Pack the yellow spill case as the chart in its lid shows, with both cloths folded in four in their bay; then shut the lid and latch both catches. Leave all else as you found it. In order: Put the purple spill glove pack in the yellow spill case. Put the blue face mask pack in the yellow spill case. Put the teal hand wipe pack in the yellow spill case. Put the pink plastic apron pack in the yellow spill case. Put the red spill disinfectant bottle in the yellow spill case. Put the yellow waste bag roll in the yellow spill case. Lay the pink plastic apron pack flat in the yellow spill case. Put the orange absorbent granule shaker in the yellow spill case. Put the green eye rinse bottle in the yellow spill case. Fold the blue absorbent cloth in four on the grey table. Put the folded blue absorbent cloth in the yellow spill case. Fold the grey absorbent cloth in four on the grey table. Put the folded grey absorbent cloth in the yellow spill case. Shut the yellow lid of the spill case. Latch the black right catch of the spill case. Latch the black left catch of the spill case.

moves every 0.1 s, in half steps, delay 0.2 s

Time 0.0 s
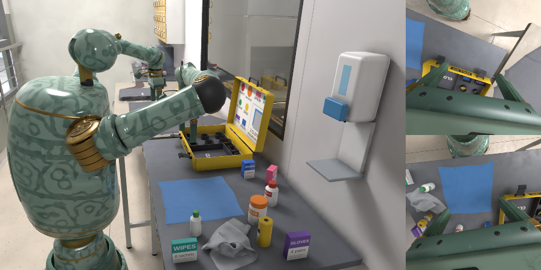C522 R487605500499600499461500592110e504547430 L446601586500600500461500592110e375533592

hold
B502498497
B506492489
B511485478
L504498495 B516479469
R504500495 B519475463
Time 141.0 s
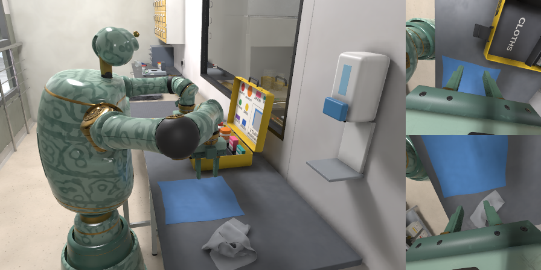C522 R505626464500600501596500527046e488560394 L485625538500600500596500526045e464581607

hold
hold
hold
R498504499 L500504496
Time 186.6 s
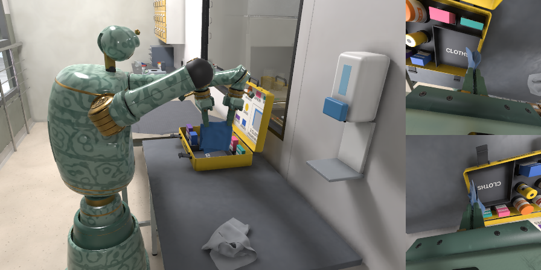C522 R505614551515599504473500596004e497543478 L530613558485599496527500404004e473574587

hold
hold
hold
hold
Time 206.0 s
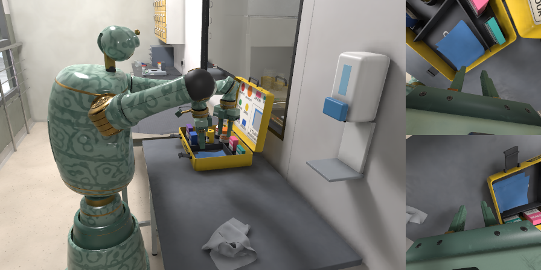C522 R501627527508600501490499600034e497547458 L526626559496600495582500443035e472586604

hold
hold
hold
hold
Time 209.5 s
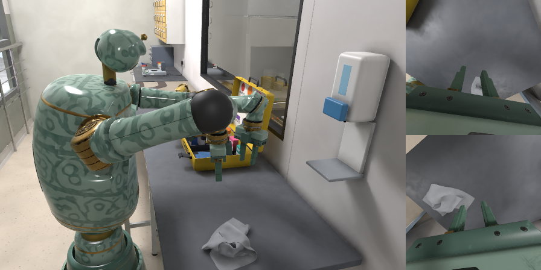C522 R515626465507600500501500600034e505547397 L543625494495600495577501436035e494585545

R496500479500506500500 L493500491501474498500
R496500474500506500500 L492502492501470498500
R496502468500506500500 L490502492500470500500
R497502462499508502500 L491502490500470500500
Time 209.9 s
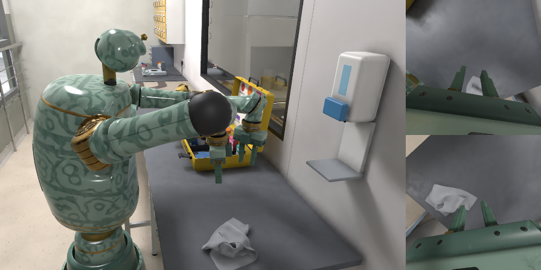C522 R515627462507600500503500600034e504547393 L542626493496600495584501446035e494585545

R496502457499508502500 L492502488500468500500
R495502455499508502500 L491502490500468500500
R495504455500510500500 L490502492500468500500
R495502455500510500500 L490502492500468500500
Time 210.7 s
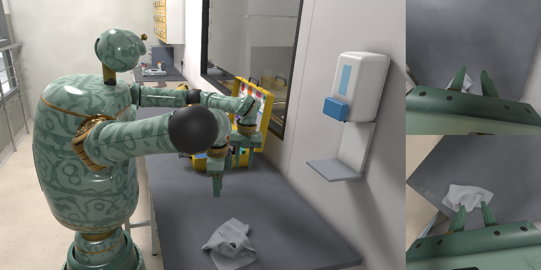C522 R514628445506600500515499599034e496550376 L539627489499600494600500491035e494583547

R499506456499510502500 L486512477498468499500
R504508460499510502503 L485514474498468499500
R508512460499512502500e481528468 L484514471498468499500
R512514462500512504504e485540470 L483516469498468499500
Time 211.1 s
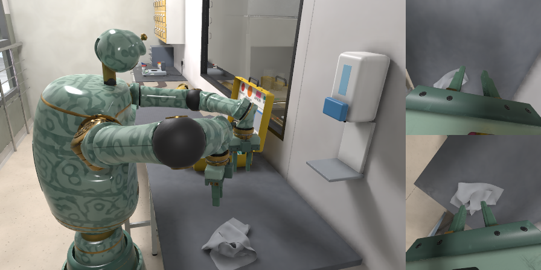C522 R513629434505600499523499597034e490553368 L536630484501600494598500518038e494583546

R514516462500512504500 L483518467498470499500
R515518465501514503500 L483518469496470498500
R515516469499512502500 L481518468496468498500
R513514473499510502500 L483518469496468498503
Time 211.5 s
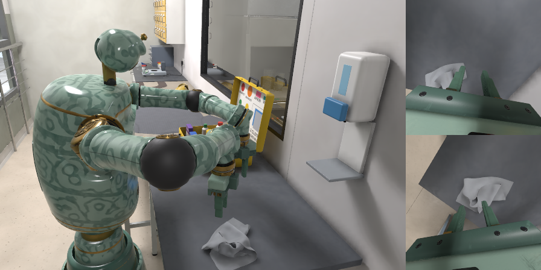C522 R516632425502600500532500595038e486559361 L533634478503600493591500541038e494583543

R511512479501508503500 L486516472498474499500
R509508484502506501500 L488512478498478499500
R505504489500504500500 L489508485498484499500
R502502494 L493504491498490499500
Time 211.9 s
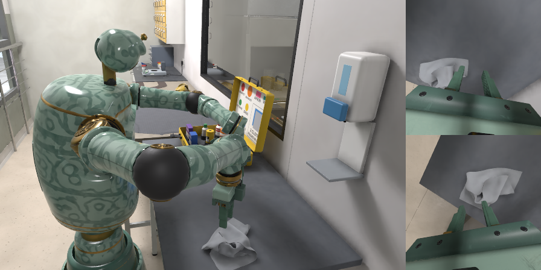C522 R519636419500600500539500592038e484562359 L530638471506600492579500561041e494584540

L497500497
hold
hold
R497500503500504500500
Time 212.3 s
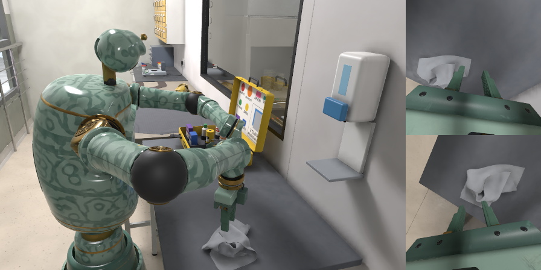C522 R520637418500600500541500591038e484563358 L528639469507599492574500568041e494584539

R498504506501508498500
R495508511503514497500 L499500502
R493510517504522495500 L498500504
R491514522504526495500 L498498504
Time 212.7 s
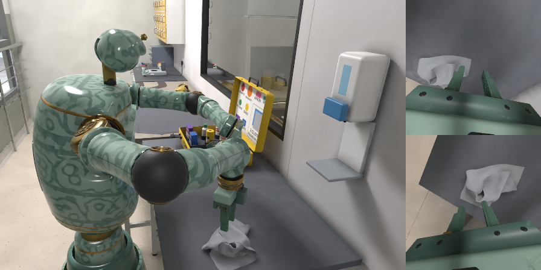C522 R520637418501600500544500590038e484563358 L528639469507599492574500568041e494584539

R490516524505530493497 L500498504500500500497
R490518524505532493500 L500500506
R492518525505532493500 L499500508
R492518525505530493500 L499498508
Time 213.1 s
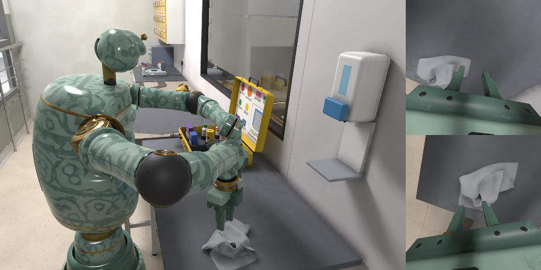C522 R518640423505600503560495580036e485565359 L528639470507599492574500568037e494584539

R492516525506530492500 L501498509
R490516524506532492500 L500500511
R490518524505532493497 L500500511500500500497
R491518520504526495500 L500498511500500500497
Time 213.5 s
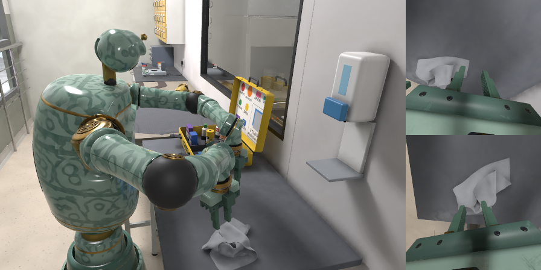C522 R517644428511599504577489563035e488568361 L529639471507599492574500568038e494584541

R496520516504520495500 L500498511
R498522510503512497500 L498498510
R500524504 L499500508
R504524502 L501500509
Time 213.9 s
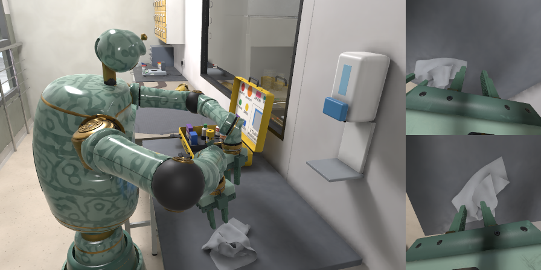C522 R515649432516599504587484546032e491570363 L529639474507599492574500568035e494584543

R504524500 L499500508
R502526501 L500498506
R504524502 L500498504
R504522502 L500498504
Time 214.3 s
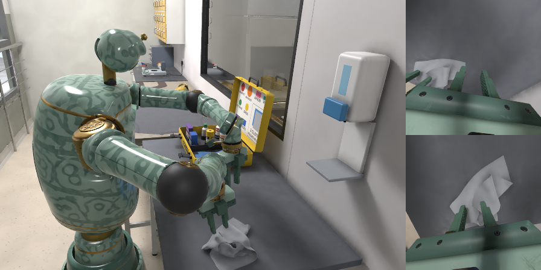C522 R516654433516599505588484544032e493573365 L529639476507599492574500568035e494584545

R502518501 L498500504
R500512500
R502506501
hold
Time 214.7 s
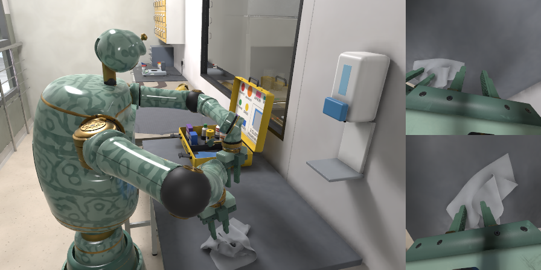C522 R517659433516599505588484544032e494576366 L529639476507599492574500568035e494584546

hold
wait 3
R499502502500502500495
R499506502500502500490
R498506504
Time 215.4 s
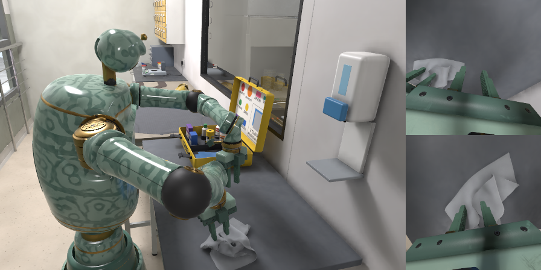C522 R517660433516599505588483544032e494576366 L529639476507599492574500568035e494584546

R498506504
L499498502
hold
R497498501500498500495
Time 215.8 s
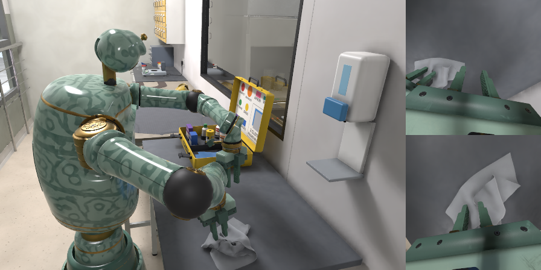C522 R517661434516599505589483543022e495577367 L529639476507599492574500568035e494584546

hold
hold
hold
hold
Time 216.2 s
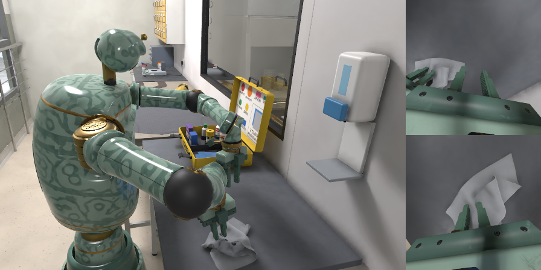C522 R517662434516599505588484544017e495577367 L529639477507599492574500568035e494584546

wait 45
R500500500500500500493
hold
hold
hold
R498498499501500498497
hold
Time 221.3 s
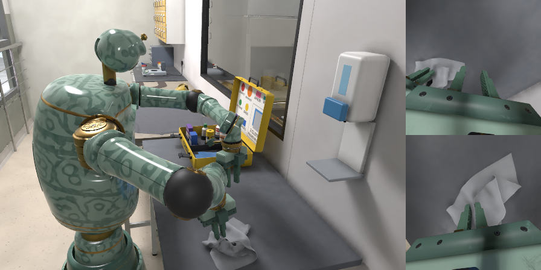C522 R517662434516599505588484544011e495577367 L529639477507599492574500568035e494584546

hold
hold
R500500500500500500495
hold
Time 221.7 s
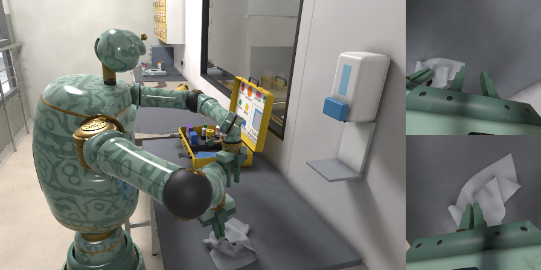C522 R517662434517598505588483544005e495577367 L529639477507599492574500568035e494584546

hold
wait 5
R500496500
R500492500
R497488501
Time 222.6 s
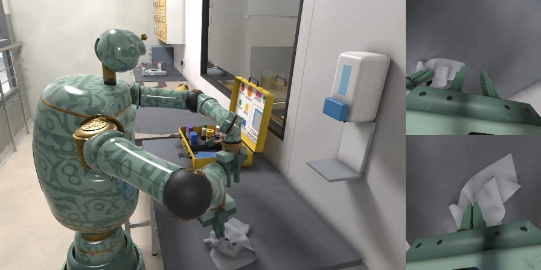C522 R517662434517598505588483544002e495577367 L529639477507599492574500568035e494584546

R497484501
R498480499
R498478499499502502500
R499476497
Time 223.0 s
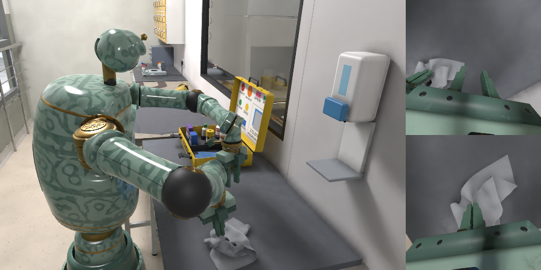C522 R517659434517598505588483544002e495576366 L529639477507599492574500568035e494584546

R499476493498504504500
R498476488498506506500
R498478484499506508500
R497478481498508510500
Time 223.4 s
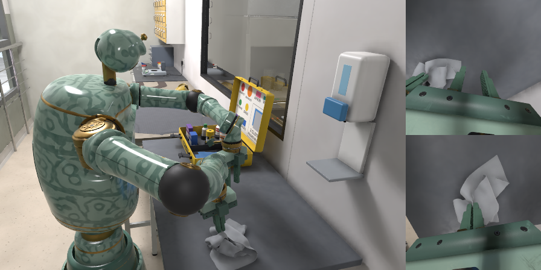C522 R517654433515599504589485542002e493574365 L529639477507599492574500568035e494584546

R496478479498510510500
R496478479497510512500
R496478479497510512500
R497482481498510510500
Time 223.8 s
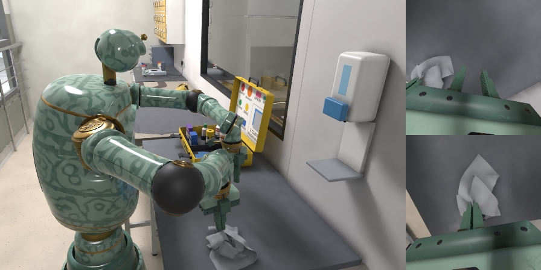C522 R516650429509600502592491537002e491572363 L529639477507599492574500568035e494584546

R495486485497508507500
R496490490498506506500
R499492493
R502496496499502502500
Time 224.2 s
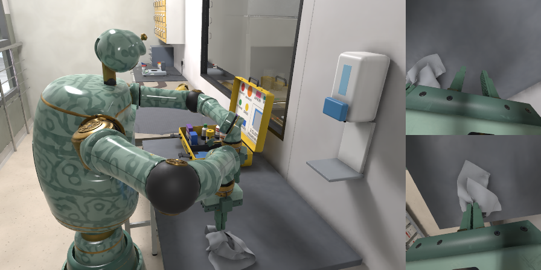C522 R516646425501600500595499531002e489570361 L529639477507599492574500568035e494584546

hold
hold
R497498501
hold
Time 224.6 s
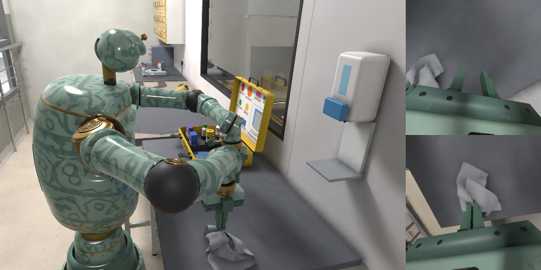C522 R516645424500600500596500529002e489570361 L529639477507599492574500568035e494584546

L497500497
R500500500502500501500 L493500495500498500500
R498502499504500502500 L489498491499494497500
R498502499506500502500 L486498487499492497500
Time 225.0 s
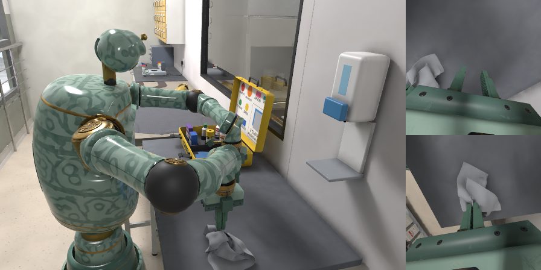C522 R516645425500600500596500530002e489570361 L529639476507599492574500568035e494584546

R500504500508500501500 L483498484499490497500
R501504498510500502500 L480498481498490499500
R499504497512500503500 L478498480496490498500
R498504499514500504500 L478498480497488497500
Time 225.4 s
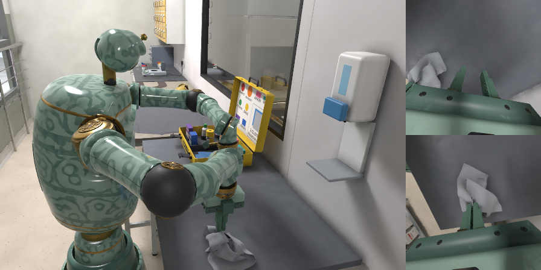C522 R516646424498600505596500530002e487571359 L525639473509599492569499572035e494583545

R498506499514500504500 L477498482497488497500
R501506498512500503500 L478500480499490497500
R500506500511500505500 L479502478499490497500
R500504500513500505500 L480504476496490498500
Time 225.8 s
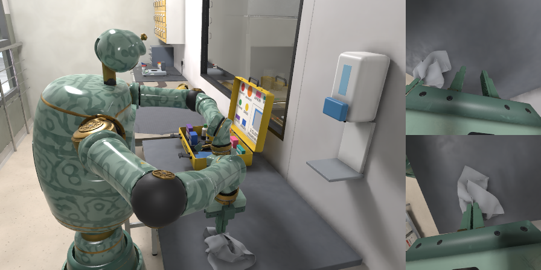C522 R516647424496599514595500530002e483573356 L521639469512599491562500578035e494582544

R501504498514500504500 L480508474496490498500
R499504497512500503500 L482512471499490497500
R498504499512500503500 L483516467499490497500
R498506499512500503500 L485520463498492499500
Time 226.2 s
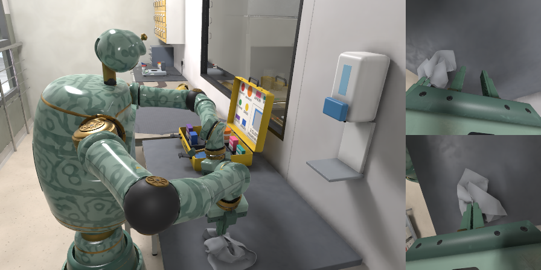C522 R516649424493597523595500530002e481575354 L517640464514598490556500583035e494582540

R498506499512500503500 L485522463498492499500
R501504498512500503500 L485522463499492497500
R501504498513500505500 L486522461499492497500
R500504500513500505500 L486522461499492497500
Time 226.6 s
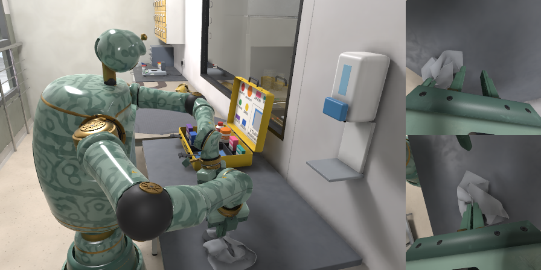C522 R516650424490594532595500530002e478577352 L514645456516598491550500586035e494584533

R498504499512500503500 L485524463499492497500
R498504499510500502500 L485522463498494499500
R498502499508500501500 L488520467498494499500
R501502498507500503500 L490518472499494497500
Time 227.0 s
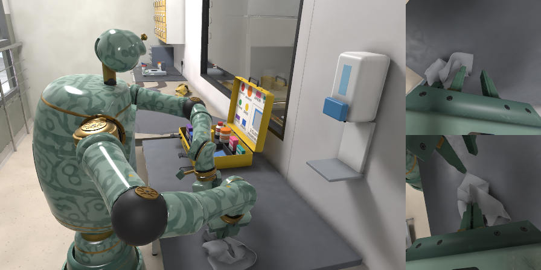C522 R516651423487591541595500530002e476578351 L511651447518598491545499589035e493586524

L493512482
R497500501502500501500 L494504489500498500500
L498500495
L499500497
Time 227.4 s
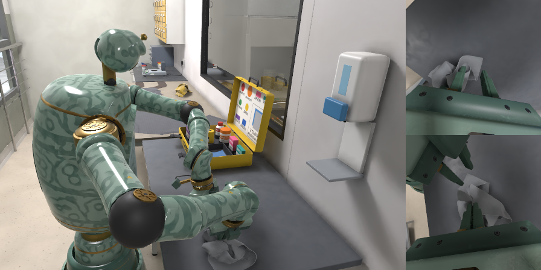C522 R516651423486588544595500530002e475579351 L509654442519598492542500591035e491589518

R500500500
hold
hold
L497502503
L495508502499498502500
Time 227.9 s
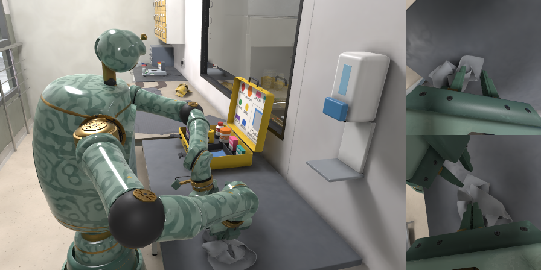C522 R516652423486588545595500530002e475579350 L509654441519598492542500591035e491589517

L492516503502496505500
L491520505503496508500
L490522504501496507500
L492524503502496505500
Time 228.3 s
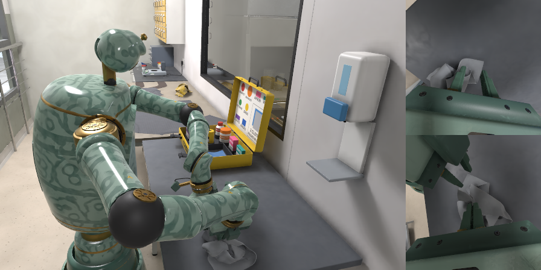C522 R516652423486588545595500530002e475579350 L508657442516598493540500592035e491590517

L497522503
L500516500
L503514499
L503514499
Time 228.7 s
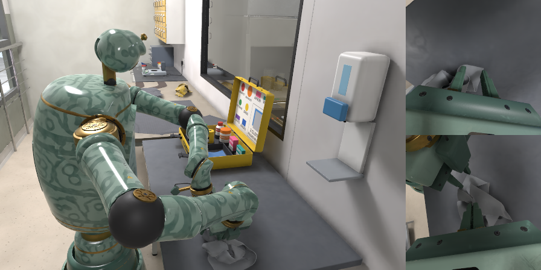C522 R516652423486588545595500530002e475579351 L507662442513599495538500592035e490593516

L503514499
L503510499
L501506498
L500504500500500500497
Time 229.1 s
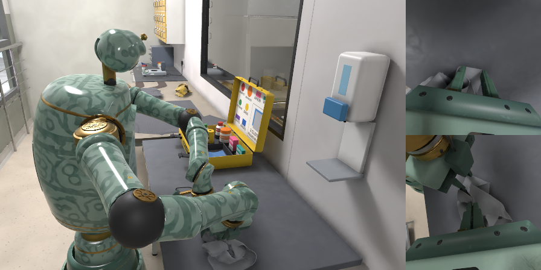C522 R516652423486588545595500530002e475579350 L508665442513599495538500592035e489595515

L500502500500500500509
hold
hold
hold
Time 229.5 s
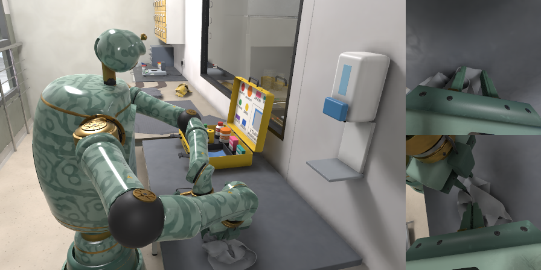C522 R516652423486588545595500530002e475579351 L508665442513599495538500592033e489596515

hold
L497502501500500500495
hold
L500502500
hold
L500502500500500500495
hold
